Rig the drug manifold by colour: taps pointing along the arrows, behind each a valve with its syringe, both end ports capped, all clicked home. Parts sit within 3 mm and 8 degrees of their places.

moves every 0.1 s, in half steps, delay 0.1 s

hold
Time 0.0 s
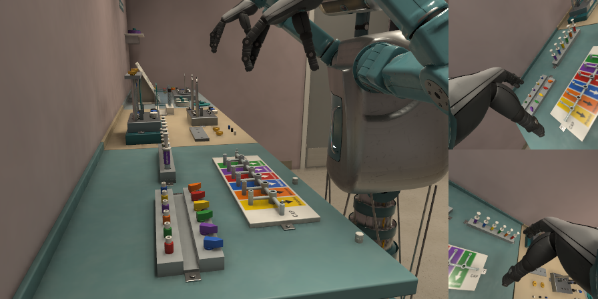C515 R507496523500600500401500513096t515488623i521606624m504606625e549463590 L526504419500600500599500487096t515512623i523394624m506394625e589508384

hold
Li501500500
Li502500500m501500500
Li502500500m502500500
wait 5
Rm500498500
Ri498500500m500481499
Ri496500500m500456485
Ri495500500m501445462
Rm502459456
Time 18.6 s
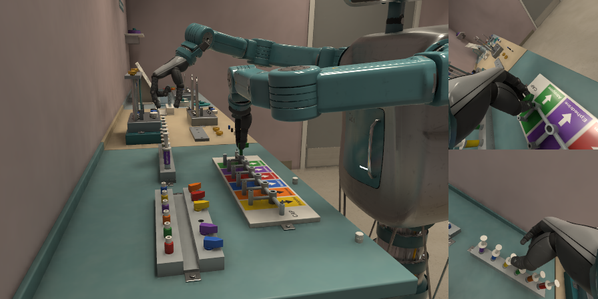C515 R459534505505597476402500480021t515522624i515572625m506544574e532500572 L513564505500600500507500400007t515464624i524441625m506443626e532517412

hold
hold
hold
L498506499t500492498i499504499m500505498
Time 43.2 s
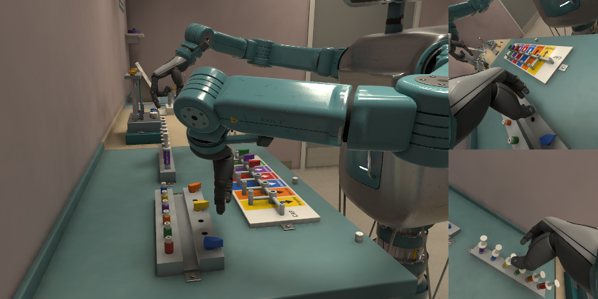C515 R459534505505597476402500480021t515522624i515572625m506544574e532500572 L497563393500600501491501400028t515475625i524431625m506432625e560517352

L481522426498510499500
L486532452498506499500
L493538478497504501500
L498536493
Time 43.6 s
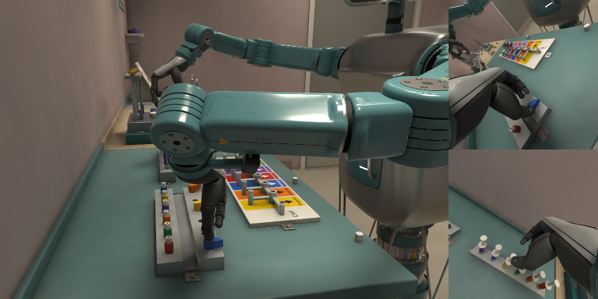C515 R459535505505597476402500480021t515522624i515572625m506544574e532500572 L494569382500600501486501401028t515475625i524431625m506432625e557519354

L500524500
hold
hold
hold
Lt500494500i500505500m500505500
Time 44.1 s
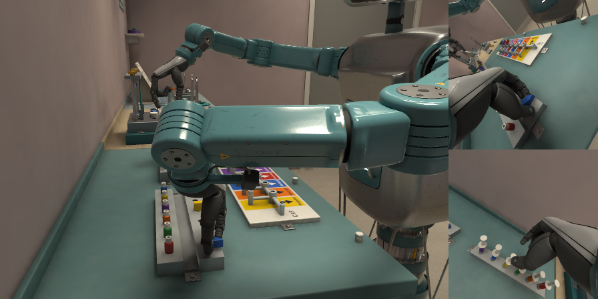C515 R459534505505597476402500480021t515522624i515572625m506544574e532500572 L494572382500600500485500401028t515475625i524431625m506432625e557520354

hold
Li500505500m500505500
Lt500495500i500505500m500505500
Lt500495500i500505500m500505500
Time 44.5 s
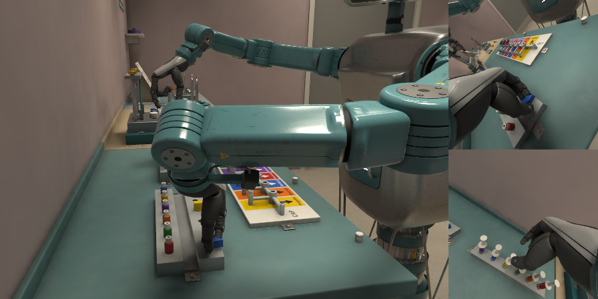C515 R459534505505597476402500480021t515522624i515572625m506544574e532500572 L494572382500600500485500401016t515469625i524437625m506438625e557520354

Lt500495500i500505500m500505500
Lt500495500i500505500m500505500
Lt500500499m500501500
Lt500493498i499503499m500503499
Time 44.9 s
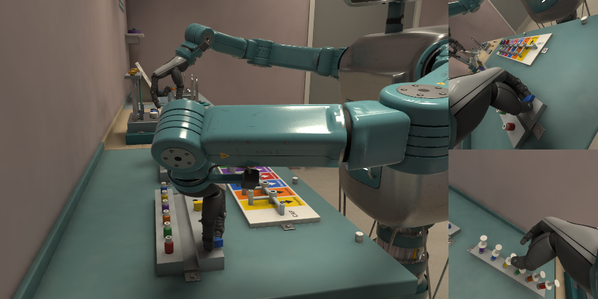C515 R459534505505597476402500480021t515522624i515572625m506544574e532500572 L494572382500600500485500401009t515466625i524442626m507442626e557520354

Lt501486495i498505498m499505497
Lt502481493i498507497m499508496
Lt502483494
L498490499t502483494i499509497m500508496
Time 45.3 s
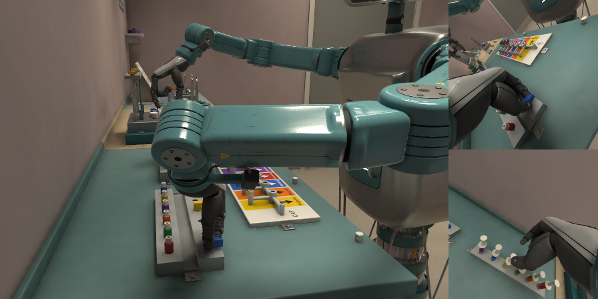C515 R459534505505597476402500480021t515522624i515572625m506544574e532500572 L494572382500600500485500401007t515464624i523442626m506442625e557520354

L498472499
L502458507
L506452517500498500500
L514458542500496500500e512480485
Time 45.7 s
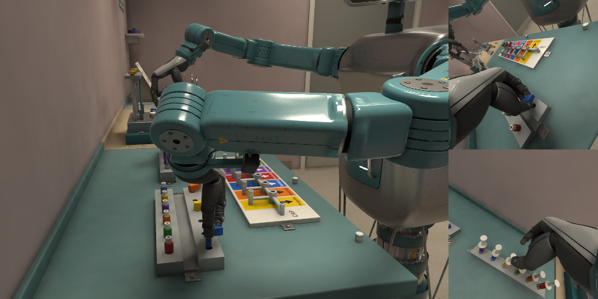C515 R459534505505597476402500480021t515522624i515572625m506544574e532500572 L495565383500600500486500401007t515464624i524442626m507442625e557518353

L522470571500492500500
L531482593501490498500
L536490602503488499500
L537494606502488501500
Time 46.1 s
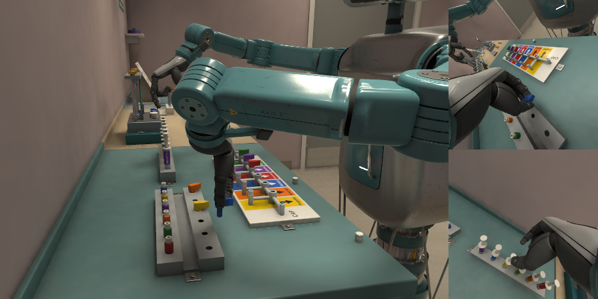C515 R459534505505597476402500480021t515522624i515572625m506544574e532500572 L501560401500600500493500400007t515464624i524442626m507442625e560516351

L536494608502486501500e497496501
L536494608501486498500e488490508
L536496608501486498500
L536496608502486501500
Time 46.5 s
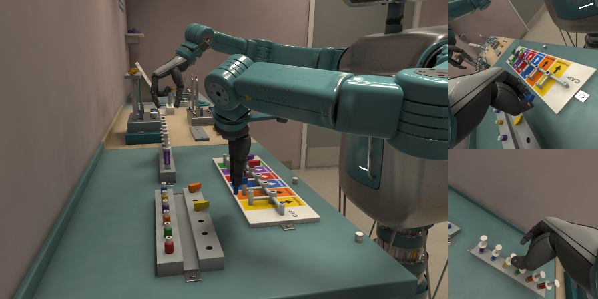C515 R459534505505597476402500480021t515522624i515572625m506544574e532500572 L508559424500600499503499400007t515464624i524442626m507442625e558515352

L537494606502484501500
L537494606502486501500
L536496608503488499500
L534498603503488499500e455488551
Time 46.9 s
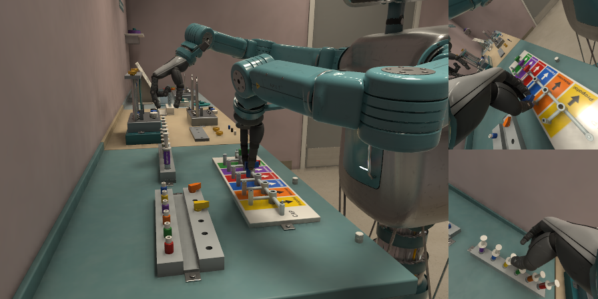C515 R459534505505597476402500480021t515522624i515572625m506544574e532500572 L516558447500600500513500401007t515464624i524442626m507442625e551515360

L532502596500488500500
L525510574500492500500
L515520544
L505522519503498499500
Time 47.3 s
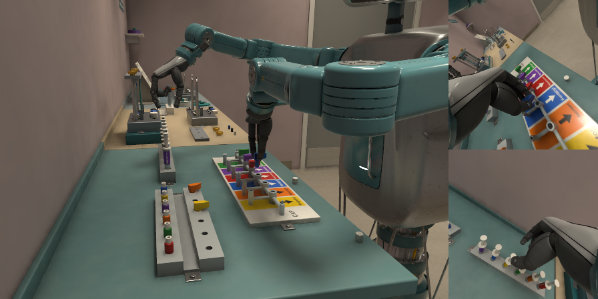C515 R459535505505597476402500480021t515522624i515572625m506544574e532500572 L521560462500600499518499402007t515464624i524442626m507442625e543514369

hold
hold
hold
hold
L500504500
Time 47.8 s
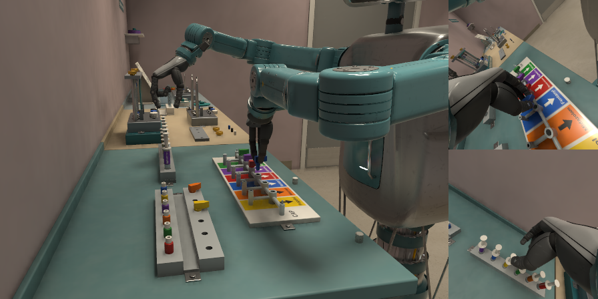C515 R459534505505597476402500480021t515522624i515572625m506544574e532500572 L522561463500600500519500402007t515464624i524442626m507442625e543515370

L500508500
L500512500
L500512500
L500514500
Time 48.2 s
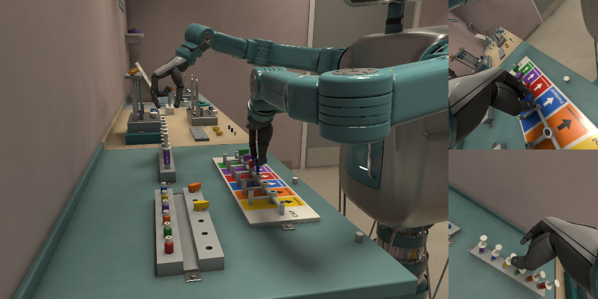C515 R459535505505597476402500480021t515522624i515572625m506544574e532500572 L522564463500600500519500402007t515464624i524442626m507442625e543516370

L500516500
L500512500
L500506500
hold
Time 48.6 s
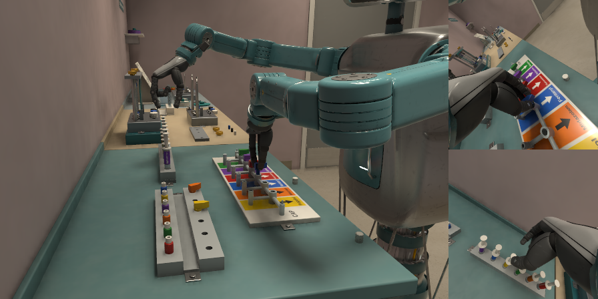C515 R459534505505597476402500480021t515522624i515572625m506544574e532500572 L522566463500600500519500402007t515464624i524442626m507442625e543518370

hold
L500506500t502488496i498507497m499506497
L500512500t500496499i499502499m500502499
L500514500t500501500i500499500m500499500
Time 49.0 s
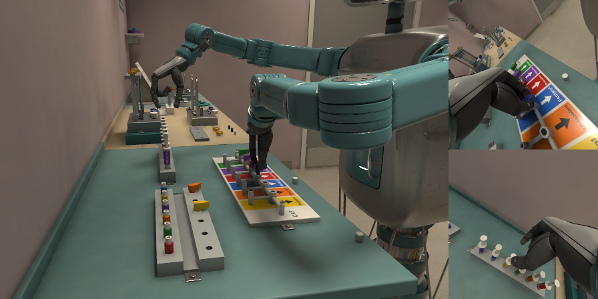C515 R459534505505597476402500480021t515522624i515572625m506544574e532500572 L522567463500600500519500402008t515465624i524442625m507442625e544518370

L500508500t500501500i500499500m500498500
Lt500501500i500498500m500498500
L500496500t500501500i500497500m500497500
L500480500t500505500i500494500m500494500
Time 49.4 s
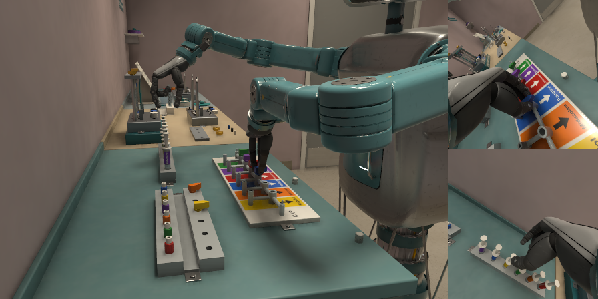C515 R459534505505597476402500480021t515522624i515572625m506544574e532500572 L522568463500600500519500402012t515467625i524440625m507440625e544519370

L497464497t500509500i500492500m500492500
L490472475t500507500
L485492456
L488504463
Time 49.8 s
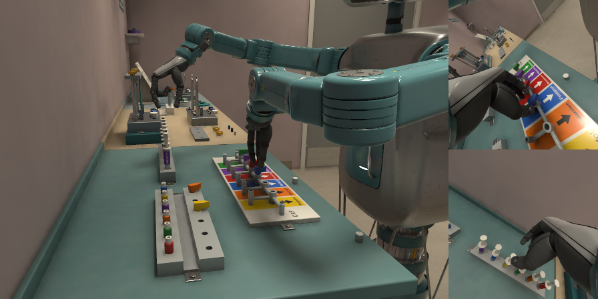C515 R459534505505597476402500480021t515522624i515572625m506544574e532500572 L520563458500600500519500402027t515475625i524432625m507432625e546516366

L497510486
L501516498e501500498
L501524496
L501530492497500501500
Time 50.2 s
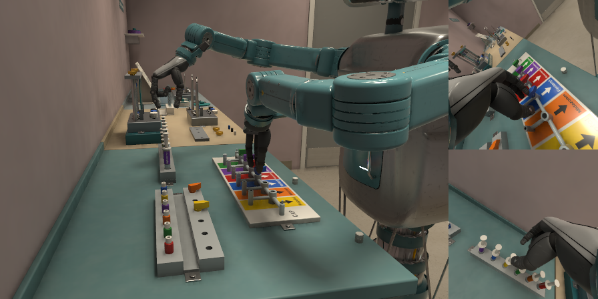C515 R459534505505597476402500480021t515522624i515572625m506544574e532500572 L520565457500600502519502402027t515475624i524433625m507432625e547517364

L502536490
L502538490i500498501
hold
Li500498502
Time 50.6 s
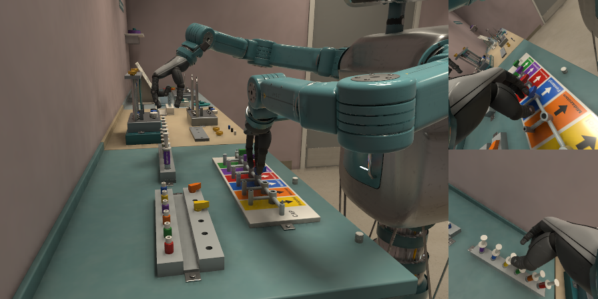C515 R460534505505597476402500480021t515522624i515572625m506544574e532500572 L520565457499600503519504402028t515475625i524433624m507432625e548518364

Li500498502
L501532492
L501524492i500497502
L500514496
L499504497i500498502
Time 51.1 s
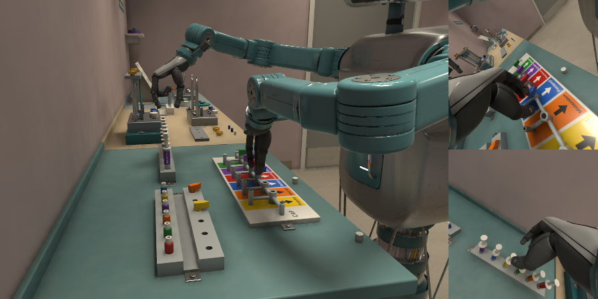C515 R460535505505597476402500480021t515522624i515572625m506544574e532500572 L520565456499600503519503402028t515475625i524432625m507432625e547517364

L497492501i500498502
L494480500496498500500
L486470497498494499500i500500499
L462474488500488500500i500502499
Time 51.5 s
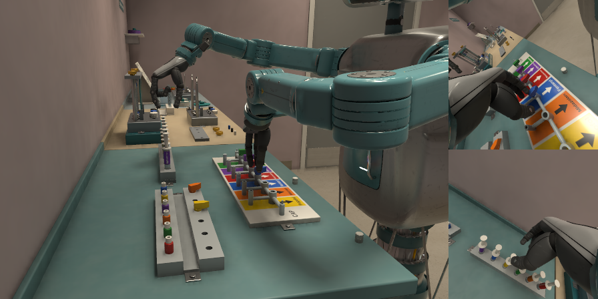C515 R459534505505597476402500480021t515522624i515572625m506544574e532500572 L519562456500600500520500402029t515475625i524430627m507432625e546515365

L436486478500482500500i500502499
L411502468500472500500e495494507
L400514466500466500500e495496509
L394520464499464502500
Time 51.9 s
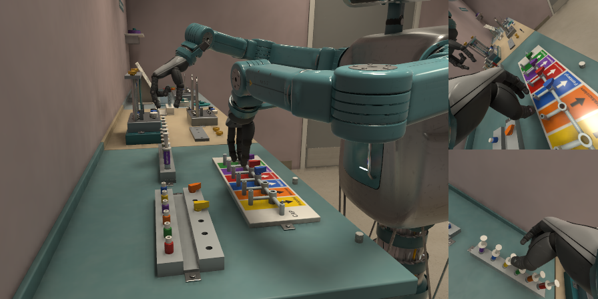C515 R459534505505597476402500480021t515522624i515572625m506544574e532500572 L504560451501600500536500407028t515475625i524432626m507432625e546514366

L397522463499464502500
L415530470499470502500
L441538480499478502500
L470542489499488502500
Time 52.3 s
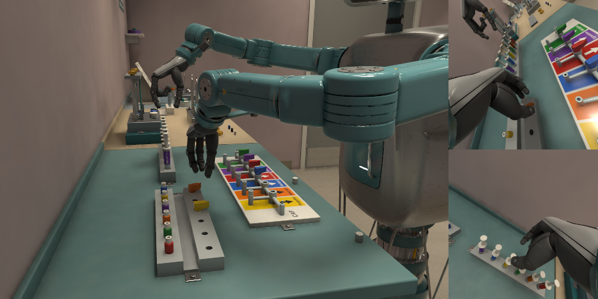C515 R459535505505597476402500480021t515522624i515572625m506544574e532500572 L484565444500600500556500417028t515475625i524432626m507432625e543517369

L491540496499494502500
L498526499
L500510500
hold
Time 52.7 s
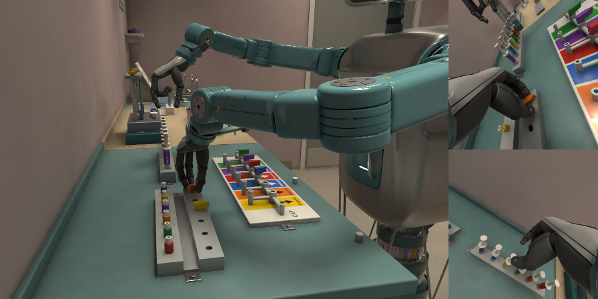C515 R459534505505597476402500480021t515522624i515572625m506544574e532500572 L482572443500600500560500420028t515475625i524432626m507432625e544519370

hold
Lt500497500i500504500m500503500
Lt500494500i500506500m500505500
Li500507500
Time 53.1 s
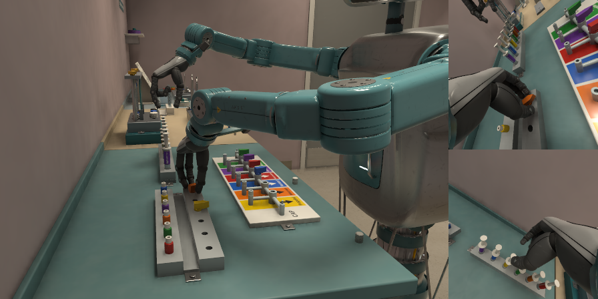C515 R459534505505597476402500480021t515522624i515572625m506544574e532500572 L482572443499600500560500420023t515473625i524435626m507434625e544519370

Lt500495500i500507500m500505500
Lt500495500i500507500m500505500
Lt500495500i500507499m500505500
Lt500495500i500507499m500505500
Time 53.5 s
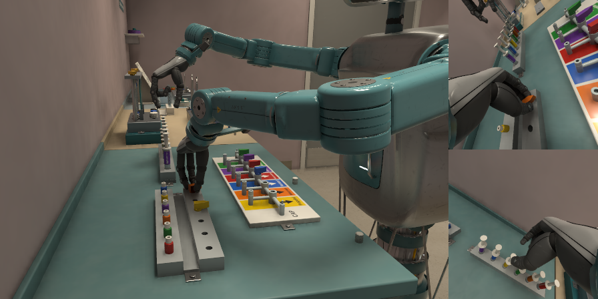C515 R459534505505597476402500480021t515522624i515572625m506544574e532500572 L482572443499600500560500420010t515467625i524443626m507440625e544519370

Lt500499500i500502500m500501500
Lt501492497i499504498m499503498
Lt501486495i498507497m499505497
L500498500t502482493i498509496m499508496
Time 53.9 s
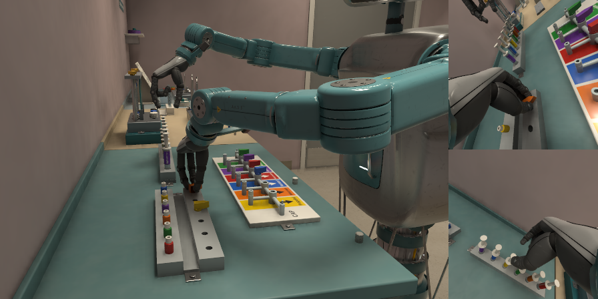C515 R459534505505597476402500480021t515522624i515572625m506544574e532500572 L482572443499600500560500420008t515466624i524444626m506441625e544519370

L500484500t502483494
L502468501
L508458501500502500500
L518456503501508498500e502472490
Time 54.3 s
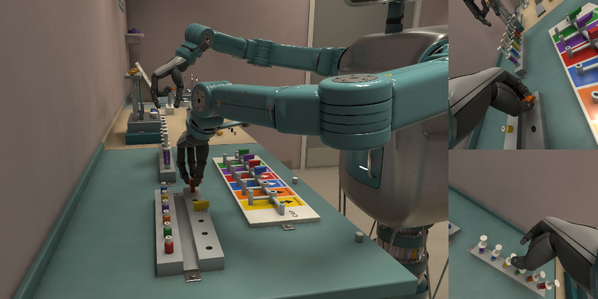C515 R459534505505597476402500480021t515522624i515572625m506544574e532500572 L483566443499600500559500419007t515465624i524444625m506442625e544517369

L543460506500514500500
L569468509500520500500
L590478511500526500500
L599486514501532498500
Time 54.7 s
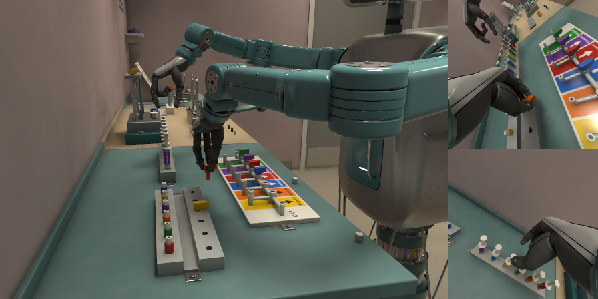C515 R459534505505597476402500480021t515522624i515572625m506544574e532500572 L496559445499600500547500412007t515465624i524444625m506442625e547513364

L602490513501534498500
L602490513501532498500e519494479
L594496512500526500500e518494481
L579504511500522500500e514500486
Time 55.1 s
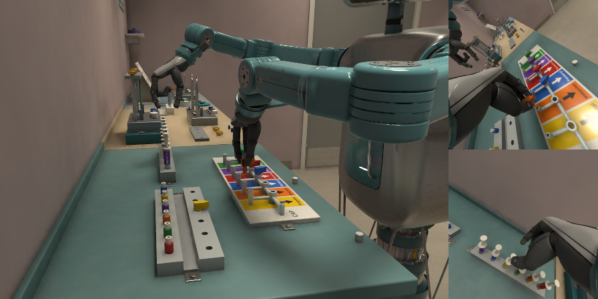C515 R459534505505597476402500480021t515522624i515572625m506544574e532500572 L517558448499600500527500404007t515465624i524444625m506442625e551513359

L550516509499514497500
L524522505499508497500
L509516504501504498500
hold
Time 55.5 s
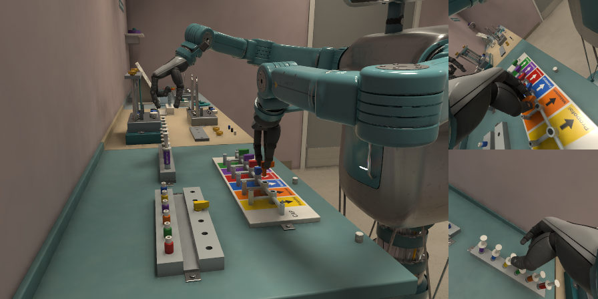C515 R459535505505597476402500480021t515522624i515572625m506544574e532500572 L524561449500600500520500402007t515465624i524444625m506442625e552514358

hold
hold
L498502499500494500500
L499502497500490500500
L499504497500486500500
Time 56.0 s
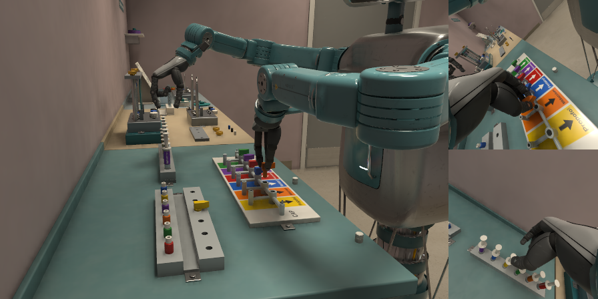C515 R459534505505597476402500480021t515522624i515572625m506544574e532500572 L524561449500600500522500402007t515465624i524444625m506442625e553515357

L499504497500486500500
L500504500500486500500i497510497
L500504500500488500500
L500506500500492500500
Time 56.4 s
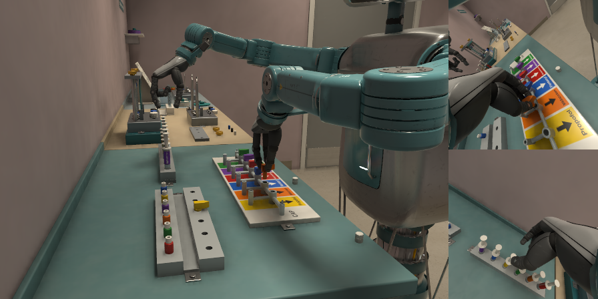C515 R459534505505597476402500480021t515522624i515572625m506544574e532500572 L524562449500600500532500405007t515465624i524444626m506442625e553515357

L499510497
L500516500
L500518500
L500514500
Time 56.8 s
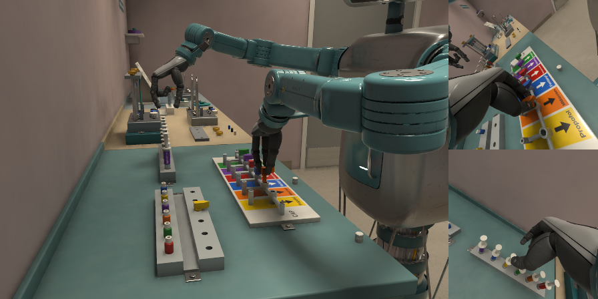C515 R459534505505597476402500480021t515522624i515572625m506544574e532500572 L524564449500600500534500406007t515465624i524444626m506442625e553516357

hold
hold
L499504497
L499496497
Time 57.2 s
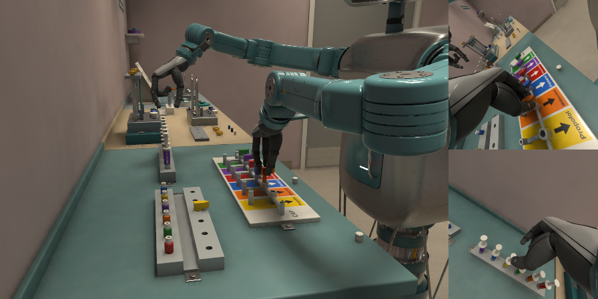C515 R459534505505597476402500480021t515522624i515572625m506544574e532500572 L524564449499600500534501406007t515465624i524444626m506442624e554516357

L498490499
L500486500
L500488500
hold
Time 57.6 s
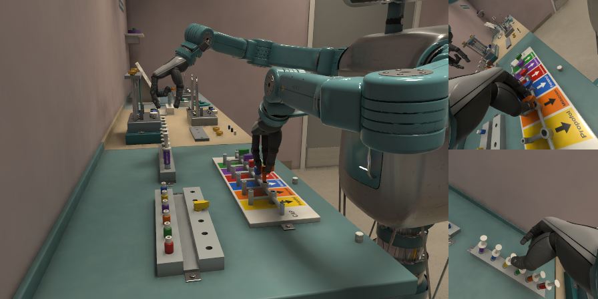C515 R459534505505597476402500480021t515522624i515572625m506544574e532500572 L524562449500600500534500406007t515465624i524444626m506442625e553515357

hold
hold
L502504501498504499500
L503508503498508499500
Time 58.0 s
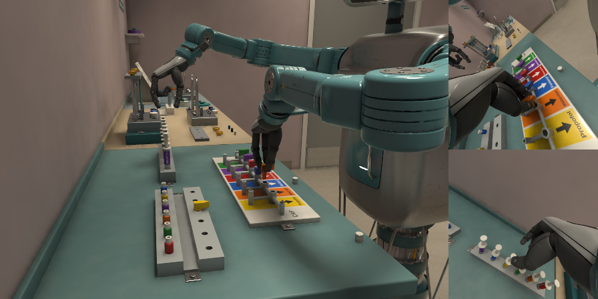C515 R459534505505597476402500480021t515522624i515572625m506544574e532500572 L524562448500600500533500406007t515465624i524444626m506442625e553515357

L503510503
L501510503
L500512500t501484494i498511495m500506497
L500516500
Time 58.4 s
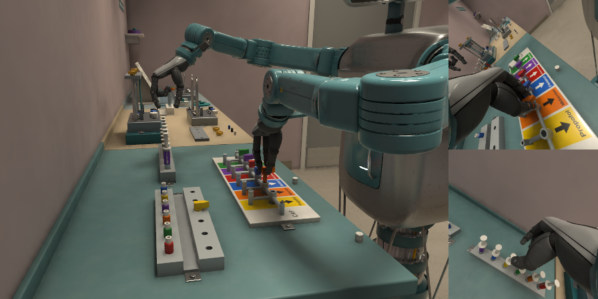C515 R459534505505597476402500480021t515522624i515572625m506544574e532500572 L524564449500600499531499405007t515465624i524444626m506442625e553516358

hold
L500504500
hold
hold
L500506500t501492498i499505498m500503499
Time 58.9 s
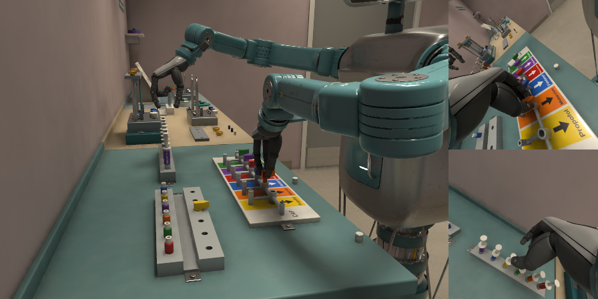C515 R459534505505597476402500480021t515522624i515572625m506544574e532500572 L524566449500600499531499405007t514465624i524445625m506442625e553517357

L500512500t501500500i500501500m500501500
L500512500t500501500i500499500m500499500
L500508500t500501500i500498500m500498500
Lt500501500i500498500m500497500
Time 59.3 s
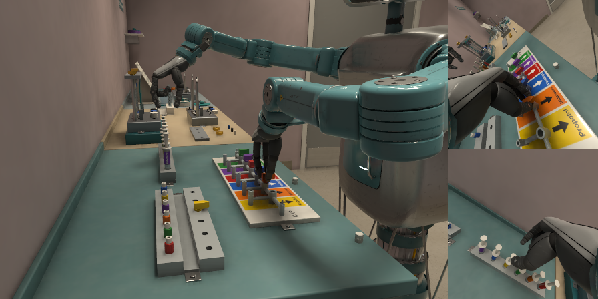C515 R459534505505597476402500480021t515522624i515572625m506544574e532500572 L524568449500600499531499405010t514468624i524444626m507441625e553518358

L502496501t500502500i500497500m500497500
L502480501t500509500i500489500m500492500e498482499
L500466496t501507500
L494474472t501504500
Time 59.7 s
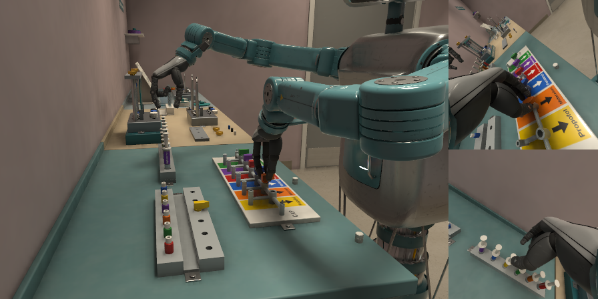C515 R459534505505597476402500480021t515522624i515572625m506544574e532500572 L524565449500600499531499405022t514472624i524437626m507435625e553515357

L488492453
L491504462
L497508486
L501516496
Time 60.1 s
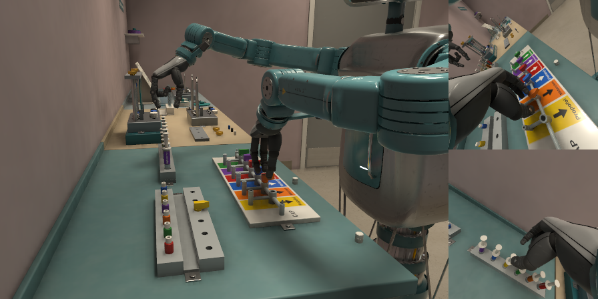C515 R459534504505597476402500480021t515522624i515572625m506544574e532500572 L523564442500600500531500405028t515475624i524432626m507432625e558515353

L501524496
L503530493
L504536491
L504536491i500498501
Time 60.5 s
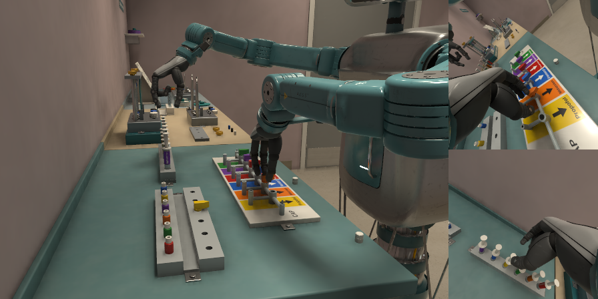C515 R460534505505597476402500480021t515522624i515572625m506544574e532500572 L523565442499600502531502405027t515475624i524434624m507432625e559516352

Li500498501
L504534491i500497502
hold
hold
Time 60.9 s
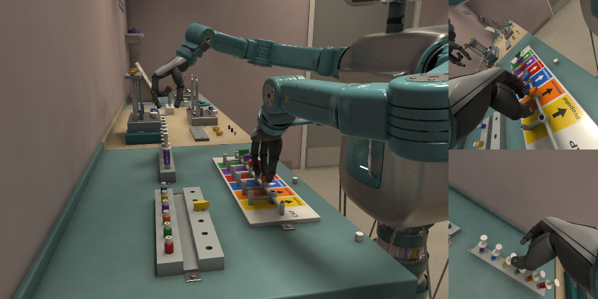C515 R460534505505597476402500480021t515522624i515572625m506544574e532500572 L523565442499600503531503405027t515475624i524433624m507432625e559517352

L503524493
L502514494i500496502
L501504498
L500494500
L496482500
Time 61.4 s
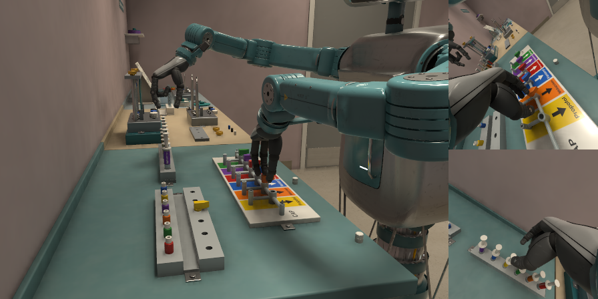C515 R459535504505597476402500480021t515522624i515572625m506544574e532500572 L523565442500600501531501405028t515475624i524431626m507432625e558516353

L491472496497502501500i500500501
L476474484i500502499
L456482470500502500500
L435496458500504500500
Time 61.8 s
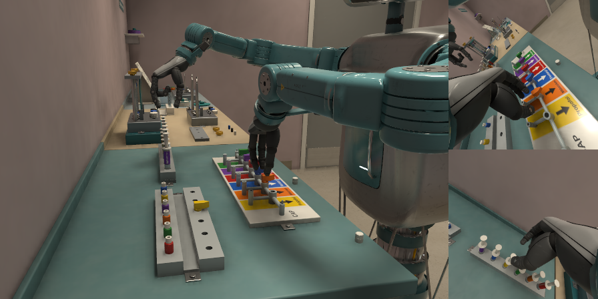C515 R459534505505597476402500480021t515522624i515572625m506544574e532500572 L519560439500600500530500405028t515475624i524431626m507432625e558514353

L421508448500506500500e493502506
L414514446500508500500e488504510
L414516446500508500500
L416518444499506502500
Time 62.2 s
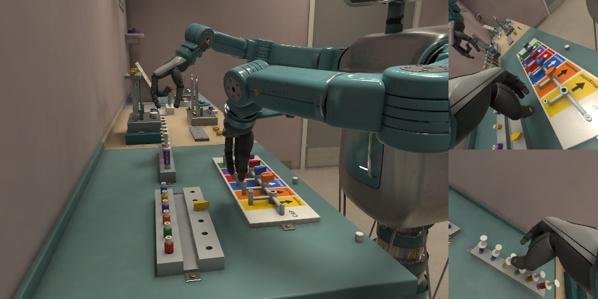C515 R459535505505597476402500480021t515522624i515572625m506544574e532500572 L503561429501600500525500403028t515475624i524432625m507432625e555515355

L423522449499504502500
L442530461499504502500
L462536475
L482538487498502499500
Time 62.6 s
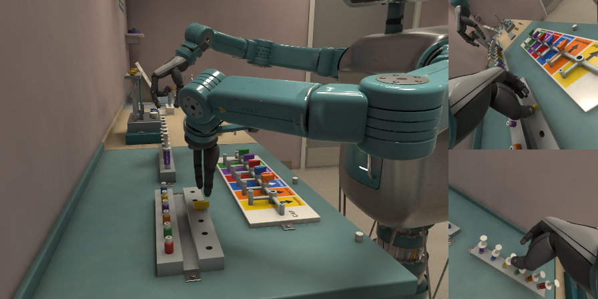C515 R459534505505597476402500480021t515522624i515572625m506544574e532500572 L488566420500600500521500402028t515475624i524432625m507432625e551519359

L493534495
L500524500
hold
hold
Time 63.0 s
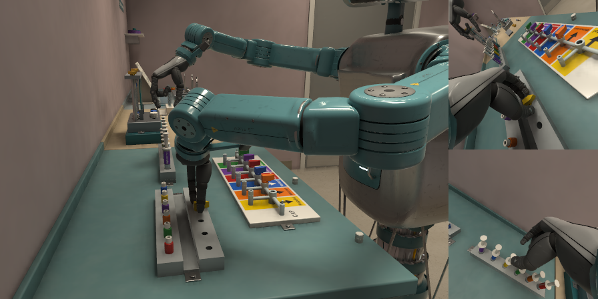C515 R459534505505597476402500480021t515522624i515572625m506544574e532500572 L487572418501600500521500402028t515475624i524432625m507432625e551521361

hold
Lt500495500i500505500m500505500
hold
Li500505500
